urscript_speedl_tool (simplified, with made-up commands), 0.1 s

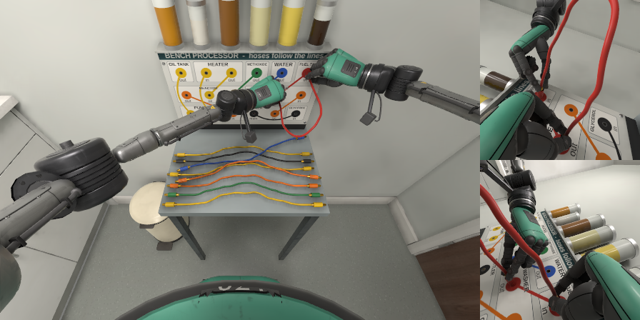R 209 329 554, -39 59 71, -82 -57 2, 0, tips 17 37 124, 17 53 126, 6 45 63, -10 42 57, -22 41 51. L 126 408 554, 38 64 66, -82 57 -8, 0, tips 16 -38 125, 17 -54 126, 6 -45 63, -10 -42 56, -22 -42 51. Base. Head 0 50. Camera 580, 0 80 60, 100 0 0

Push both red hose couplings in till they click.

right: speedl(in_tool([0.006, 0.000, -0.009, 0.00, 0.00, 0.00]), a=5)
right: rq_move(255)
right: set_thumb([-0.004, -0.016, 0.015])
right: set_index([-0.007, 0.017, 0.014])
right: set_middle([0.000, 0.000, 0.000])
right: set_ring([0.000, 0.000, 0.000])
right: set_little([-0.005, 0.013, -0.006])
left: speedl(in_tool([-0.031, 0.014, 0.099, -0.04, 0.03, -0.03]), a=5)
left: rq_move(255)
left: set_thumb([-0.005, 0.015, 0.010])
left: set_index([-0.013, -0.010, 0.009])
left: set_middle([0.000, 0.000, 0.000])
left: set_ring([0.000, 0.000, 0.000])
left: set_little([0.000, 0.000, 0.000])
set_base([0.000, 0.000, 0.00])
set_head([0.00, 0.00])
